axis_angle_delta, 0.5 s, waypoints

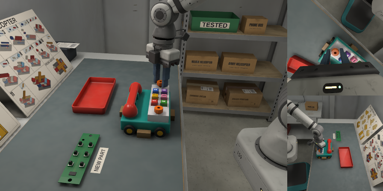R 412 -218 102, 0 1 -100, -54 84 1, 31. Camera 547 510 464, -9 -86 -49, -100 10 2

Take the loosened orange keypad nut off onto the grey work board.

position: 0.0 0.0 0.0; rotation: -0.03 0.04 1.00 0.2; gripper: 1.9
